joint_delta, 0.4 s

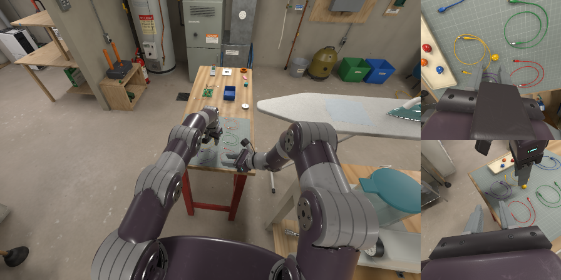R joints -3 35 40 87 104 50 21, 508 -3 106, 33 76 -56, 92 -40 1, 36. L joints -10 78 2 38 1 52 -14, 663 77 49, 16 -5 -99, -40 -92 -2, 36. Torso joints 771. Camera 22 10 792, 65 8 -75, 13 -99 0

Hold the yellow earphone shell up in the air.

L478504504497465479735500
